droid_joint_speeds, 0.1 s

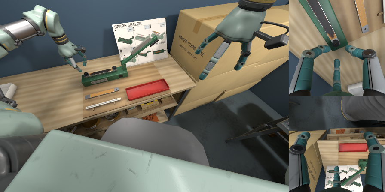R joints 113 36 -79 106 -116 137 114, 423 -159 329, 0 0 -100, 0 100 0, 142, tips 0 -82 147, 71 41 147, -71 41 147. L joints 109 66 -110 80 -117 108 -168, 490 511 152, 0 0 -100, -83 -56 0, 44, tips 0 33 147, 25 -14 147, -25 -14 147. Torso joints 361. Base. Camera 96 17 544, 55 12 -83, 21 -98 0

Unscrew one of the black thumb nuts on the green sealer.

[0.00, 0.00, 0.00, 0.00, 0.00, 0.00, 0.00, 0.00, 0.000, 0.000, 0.000, 0.000, 0.000, 0.000, 0.000, 0.000, 0.000, 0.00, 0.00, 0.00, 0.00, 0.00, 0.00, 0.00, 0.88, 0.000, -0.128, -0.040, -0.133, 0.077, -0.070, 0.133, 0.077, -0.070, 0.000, 0.000, 0.000, 0.00]
